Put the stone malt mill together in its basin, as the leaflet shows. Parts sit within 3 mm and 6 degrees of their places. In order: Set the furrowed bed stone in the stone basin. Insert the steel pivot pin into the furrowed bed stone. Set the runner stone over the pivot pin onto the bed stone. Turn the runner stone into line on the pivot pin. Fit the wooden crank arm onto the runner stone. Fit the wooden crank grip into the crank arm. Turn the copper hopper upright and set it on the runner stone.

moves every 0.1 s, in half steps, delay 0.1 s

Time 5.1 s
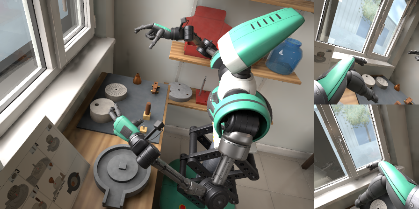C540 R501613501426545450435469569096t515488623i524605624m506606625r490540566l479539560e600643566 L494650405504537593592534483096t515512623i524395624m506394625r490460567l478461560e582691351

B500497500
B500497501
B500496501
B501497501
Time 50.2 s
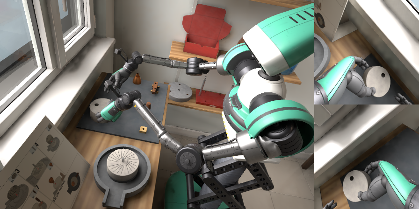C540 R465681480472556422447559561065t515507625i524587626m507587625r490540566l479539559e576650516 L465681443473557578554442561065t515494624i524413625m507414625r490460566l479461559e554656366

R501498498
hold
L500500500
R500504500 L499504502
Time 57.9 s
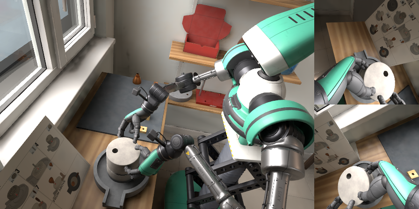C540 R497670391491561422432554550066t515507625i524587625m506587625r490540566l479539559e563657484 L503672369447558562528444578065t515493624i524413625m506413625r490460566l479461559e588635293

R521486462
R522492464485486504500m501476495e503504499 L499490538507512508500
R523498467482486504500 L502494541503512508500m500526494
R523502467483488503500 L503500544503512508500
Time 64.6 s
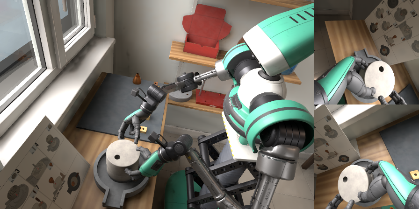C540 R497673392500558418429558540067t515506625i523589625m506588625r490540566l479539559e564658487 L505675370445558560526444579068t515494624i524410625m505411626r490460566l479461559e599670317

R478498482495446502500 L511496537505454503500i499514500m501511499
R483496480495452502500i501490500m501493499 L506496532505460503500i499514500e479530574
R489496481496460500500i501490500 L502496528505470503500i499514500m501510499e488528574
R499498484496474500500 L499498520503484504500i499514500e501520556
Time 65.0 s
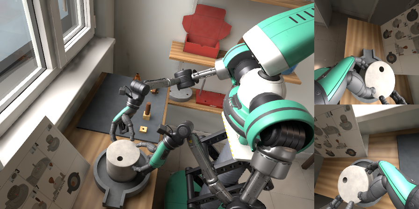C540 R492674393528557423420558514066t515506625i524588625m506587626r490540566l479539559e559652485 L507675374428558538498444583066t515494624i523412625m506413625r490460566l479461559e595676330

R505500489 L499500511503494504500e509512531
R502502496 L501500503i499514499e517508515
R494502504 L503502495e522508509
R489500513 L509500491m501505500e526508506
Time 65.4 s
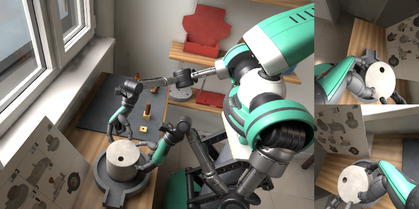C540 R490674393535557426419558506064t515506625i524586625m507585625r490540566l479539559e557650483 L508675375425558532491443582062t515494624i523415626m506417625r490460566l479461559e596679338

R487498516m499503500 L513498488i500508500m501500500e527506504
R491498513i500498500m499505501 L511496492i500503500m500493501e520504501
Ri499506500m499505501 L504498496i501493501m499492501e509502500
Ri499508500 Li501489500
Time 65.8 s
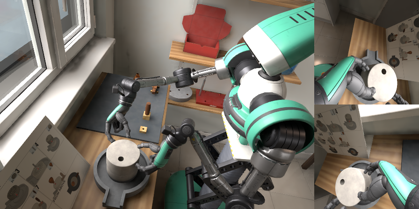C540 R488674395536556425419558504060t515507625i525578625m506584625r490540566l479539559e557650483 L510675373425557533492442581056t515493624i523425625m507420625r490460566l479461559e601680339

Li501490500m499497500
Rm500501500
hold
R505500503500510500500 L497500492500512500500i500499500
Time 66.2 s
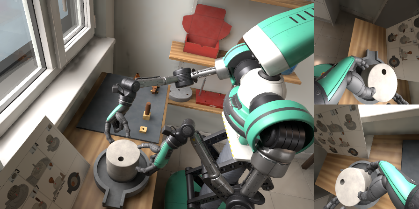C540 R488674395536556425419558504065t515507625i524586625m506586626r490540566l479539559e557650483 L510675373425557533492442581064t515493624i524414625m506414625r490460566l479461559e601681339

R516498504500530500500 L489500477500530500500
R524500496500534500500 L484500479500534500500
R526498484 L485496499
R521498475500506500500 L487496518500506500500
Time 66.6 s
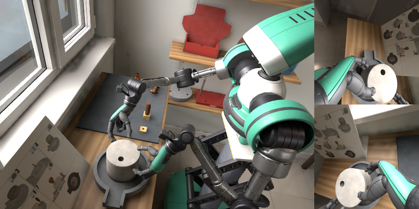C540 R490674395524556421420558516065t515507625i524586625m506587626r490540566l479539559e560653486 L508675370431557545505442581065t515494624i524414625m506413625r490460566l479461559e603679333

R521496472 L487496525
R520496479500504500500 L492496516500504500500
R523496485498510499500 L495498506502516501500
R524500487498518499500i500494501m501495500 L494500499502524501500i500505501e507490472
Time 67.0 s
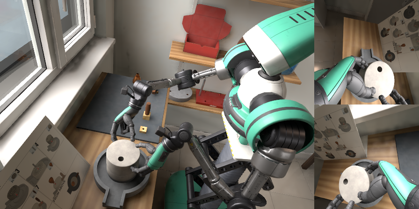C540 R493673392520557420421557521070t515507625i524592625m506591625r490540566l479539559e560654486 L507674373432558546507443582069t515494624i524409625m506410625r490460566l479461559e600679335

R523500489496520498500i500491501m500492500 L491500496502526501500i500507501m501504500
R516500490497510496500i499489501m500490500 Lm501504500
R507502490497492496500i498487501m500489499 L496500507501500503500i501508501
R498502490497478496500i498486501m500488499 L501500516501486503500i501508501m501505500
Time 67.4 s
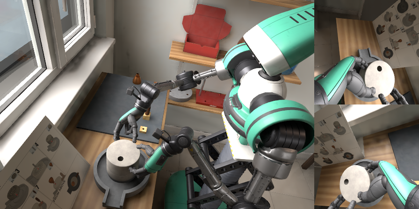C540 R495673392509557418424557531073t515506625i525594625m506593626r490540566l479539559e563656487 L506674372439558554517443580068t515494624i523409625m506411625r490460566l479461559e601677330

R495500488496472498500i498485500m500487499 L504500520503480504500i501509501
R494498486496470498500i498486500 L505500521504478502500i500510500m501506500
R495498484498470499500i499487500m501491500 L504500522504478502500i499512500m500507500
R498498486498476499500 L504500520504484502500i498513500m500508500
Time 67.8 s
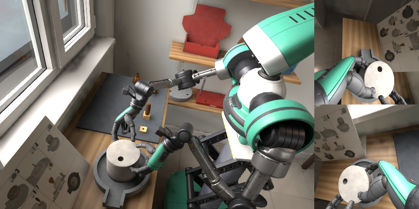C540 R493673393520557420421558521066t515506625i523588625m505587625r490540566l479539559e561654486 L507674373432558545506443582069t515494624i525408625m507410625r490460566l479461559e600679335

R502500487 L502502514504494502500i498513500
R502502492496492500500i501490500m502494500 L502504505i498514500m499509500
R497502501m502496500 L504504497i498514500m499509500
R491502509i501493500e496494504 L506504492m499509500
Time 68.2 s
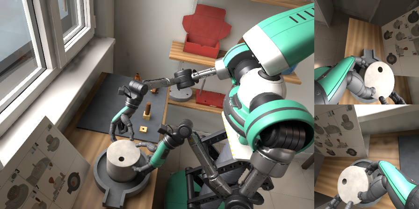C540 R491674393527557423419557514062t515507625i523584625m506583625r490540566l479539559e559652485 L507675374428557539499443582067t515494624i524411625m508411625r490460566l479461559e599680338

R486498515m501500500 L511500487i499510500
R487498516i500498500m500505500 L513498488m499499500
Ri500505500m499506500 L510498494500500500500i500500501m500495500e506498487
Ri500508500m499505500 Li501492500m500494500
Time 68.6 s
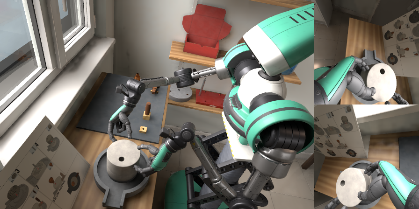C540 R489674395529556423419558512058t515507625i524578625m507582625r490540566l479539559e558651486 L509675372428557540500442582057t515494624i523423625m506420625r490460566l479461559e603680336

Ri500507500 Li501491500
Ri500504500 L498500499i501492500m500498500
R502498501500504500500i500502500 L497500496500504500500i500496500
R509498500500512500500 L496500489500512500500
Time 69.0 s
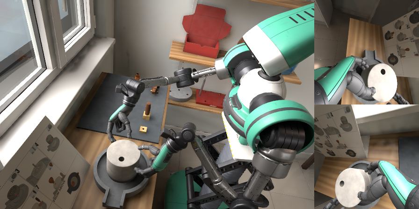C540 R489674395529556422419558511064t515507625i524585625m507586625r490540566l479539559e558651486 L510675371428557540500442582063t515493624i524416625m506414625r490460566l479461559e602680335

R514500494500512500500 L495500493500514500500
R518500482500508500500 L489498508
R520498474 L486498520
R521496472 L488496523
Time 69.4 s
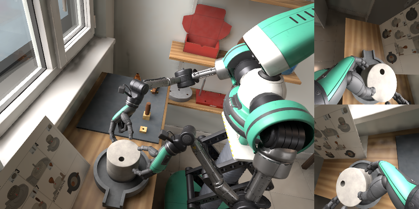C540 R491674394524556421420558517065t515507625i524587625m507586625r490540566l479539559e560653487 L508675371431557545506442582065t515494624i524413626m506414625r490460566l479461559e603679333

R520494479498504499500 L492496516500504500500
R521496486498512499500 L492496507502516501500i500503500
R521498490498518499500i500494501 L490498497502524501500i500506500
R521500490499520497500i500491501m500493501 L489500495504528502500i501507500m500505500
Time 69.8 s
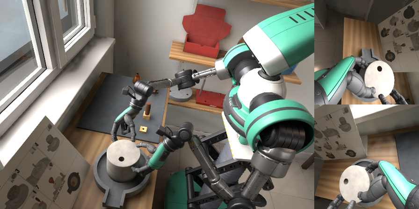C540 R494673392518557420421557522072t515507625i524593625m506593625r490540566l479539559e561654486 L507674373433558546508443582070t515494624i523408625m506410625r490460566l479461559e600679334

Ri500489501m500491500 Li501508501m501505500
R506500492496492498500i499487501m499490500 L496498509501498503500i501508501e498498499
R497500492496478498500i499486501m499488500 L500498518501484503500i501508501e490504515
R494500490496472498500i499486500m499488500 L503498521501478503500i501509501m501505500e487508525
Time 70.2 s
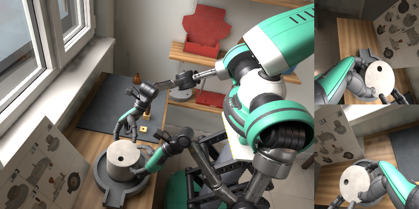C540 R495673392512557419423557529072t515506625i525593625m507592625r490540566l479539559e562655487 L507674372437558552514443581068t515494624i523410625m506411625r490460566l479461559e601678331

R496498487496472498500i499486500m500489500 L504500520504480502500
R496498485496474498500 L504498520504482502500i499512501m500508500
R500498487496480498500i500489500 L503500517504488502500i499513500
R504500488m502493500 L503502513i498514500m499509500
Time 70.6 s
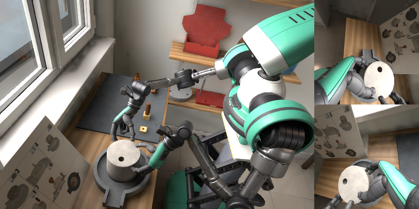C540 R492674393525557422420558517065t515506625i523587625m505586625r490540566l479539559e559653486 L507674374429558541501443582070t515494624i525408625m507409625r490460566l479461559e599679336

R503500495m502494499 L502502505i498515500m499510500
R497502501 L503504499
R491500509m502496499 L506502492i498513500m499508499
R487498516i500494500m501499500 L513500488
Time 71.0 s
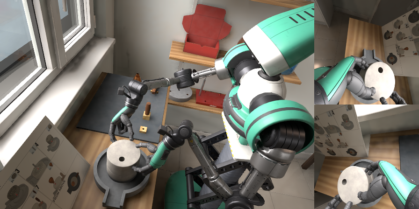C540 R491674393528557422420558513061t515507625i523584625m506582625r490540566l479539559e559652485 L508675373428558539499443582064t515494624i524414625m506415626r490460566l479461559e600680336

R487498518i500497501m500505501 L512498490m500499499
Ri500505501m499506501 L507498495500500500500i500500499m500495500
Ri500508500m499505500 Li501492500m500494501
R500498500i500507499 L501500498i501490500
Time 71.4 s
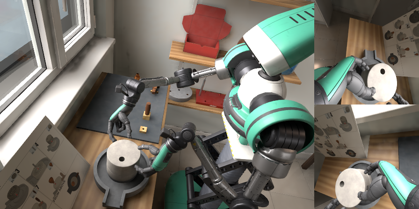C540 R489674396529556422420558512060t515507625i523579626m507584625r490540566l479539559e559652486 L510675371428557540500442582058t515494624i523424625m506418625r490460566l479461559e602680335

hold
R503498499500502500500i500502500 L500500496500502500500i500496500
R507498499500508500500 L497498492500508500500
R513500493500508500500e504502509 L496498496500510500500
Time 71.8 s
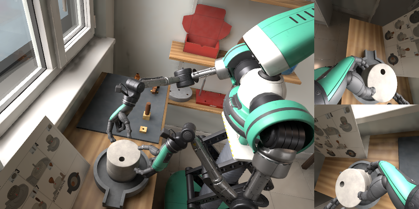C540 R489674396529556422420558512065t515507625i523586625m506586625r490540566l479539559e559652486 L510675371428557540500442582064t515493624i524414625m506414626r490460566l479461559e603680335

R517500484 L491498509
R519498476 L486498520
R521496472500500500500 L486496524e477500511
R519496480500506500500 L491496518500504500500e484498501
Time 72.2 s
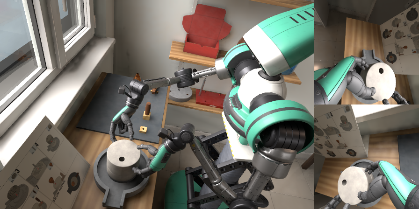C540 R492674393526556421420558515066t515507625i523587626m506586625r490540566l479539559e559652486 L508675372430557543504442582065t515494624i524413625m506414626r490460566l479461559e601679335

R520496487498514499500i501497500 L493498510502516501500
R520498492498518499500i501494500 L490500502502524501500i500506501m501504500
R521500495498520499500i500492501m500494501 L488500496504528502500i500507501m501505500
Ri499490501m500492501 Li501508501
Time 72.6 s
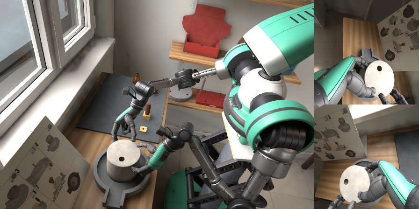C540 R494673392517557419421557524072t515506625i524594625m507593625r490540566l479539559e561654487 L507674373434558548509443582069t515494624i523408625m505410625r490460566l479461559e600679333

R505500494497492496500i499488501m500490501 L496500509501500503500i501508501m502505500
R497500492497478496500i499487501m500489500 L500500518501484503500i501509501
R494500490496472498500i499486500m500489499 L501498521503478504500i501510501m501506500
R496500487498474499500i499487500 L503498521504482502500
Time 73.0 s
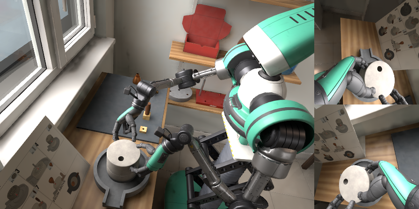C540 R494673393517557419422558524069t515506625i524591625m506590626r490540566l479539559e561654488 L507674373434558548509443582069t515494624i524409625m507410625r490460566l479461559e600679333

R496496485498478499500m501492500 L504498520504486502500i499513500m500509500
R501496485496484500500m501494500 L501500516504492502500i498514500
R505500489496490500500i500490500 L501502512i498515500m499510499
R502502496 L502502505i498515500m499510499
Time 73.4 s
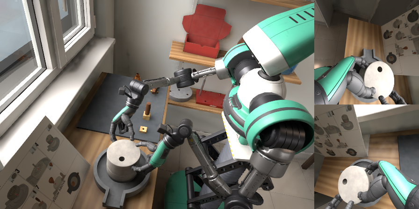C540 R492674393527557423420558514065t515507625i523587625m506586625r490540566l479539559e559652486 L507674374428558539499443582069t515494624i525409625m507410625r490460566l479461559e598680338

R496504504m501495500 L503504499i498515500m499510499e508498488
R490502511 L506502492i498514499m499509499e513498484
R487498518i500494500m500499500 L513500488502502501500m499506500e517498484
R488496519i500498500m500504500 L512498490i498508500m500498501
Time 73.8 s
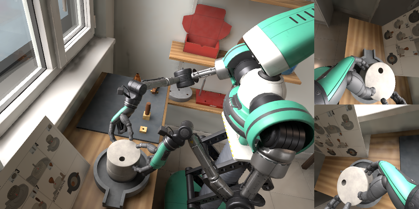C540 R491674394529556423419558512060t515507625i523581625m507581625r490540566l479539559e559652486 L508675373428557540499443582060t515494624i524417625m507419624r490460566l479461559e600680336

R492498512i500505500m500506500 L507498495i499500501m500494501
Ri500508500 Li500492501m500493500
Ri500507500 Li501490500m500496500
Li501492500m500498500
